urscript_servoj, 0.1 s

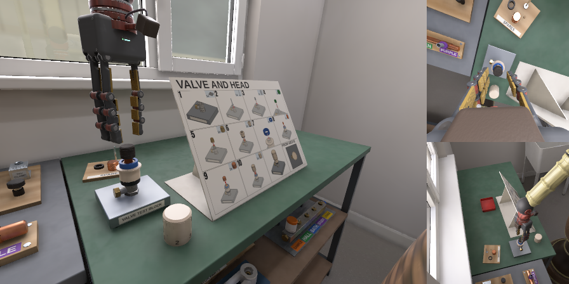R joints 21 18 27 94 0 40 -20, 553 -202 950, 0 0 -100, -3 -100 0, 46. Torso joints 249. Base. Camera 241 48 1046, 42 -85 -31, -89 -45 4
servoj([0.3708, 0.3180, 0.4776, 1.6483, 0.0024, 0.6947, -0.3465])
rq_move(167)
set_torso([0.249])
set_base([0.000, 0.000, 0.0000])

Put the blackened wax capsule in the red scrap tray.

servoj([0.3708, 0.3282, 0.4839, 1.6452, 0.0026, 0.6811, -0.3467])
set_base([0.000, 0.000, -0.0002])
